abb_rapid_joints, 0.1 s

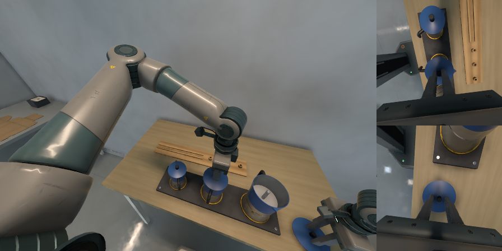R joints 65 81 -89 136 -110 77 -29, 364 -402 32, 0 0 -100, 100 -6 0, 36. L joints 108 12 -105 123 -81 72 14, 417 -17 179, 0 0 -100, 100 -6 0, 15. Torso joints 755. Base. Camera 137 20 641, 75 21 -63, 26 -96 0
T_ROB_R: MoveAbsJ [65.4,81.3,-89.1,136.2,-110.1,76.6,-29.3], vmax, fine, tool0;
T_ROB_R: g_MoveTo 35.7;
T_ROB_L: MoveAbsJ [107.6,12.4,-105.0,123.4,-81.4,71.6,14.1], vmax, fine, tool0;
T_ROB_L: g_MoveTo 14.8;
Set_torso [755.1];
Set_base [0.0,0.0,0.0];

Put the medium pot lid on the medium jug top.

T_ROB_R: MoveAbsJ [65.4,81.3,-89.1,136.2,-110.0,76.5,-29.5], vmax, fine, tool0;
T_ROB_R: g_MoveTo 7.7;
T_ROB_L: MoveAbsJ [107.5,12.4,-105.0,123.3,-81.3,71.7,14.1], vmax, fine, tool0;
T_ROB_L: g_MoveTo 54.8;
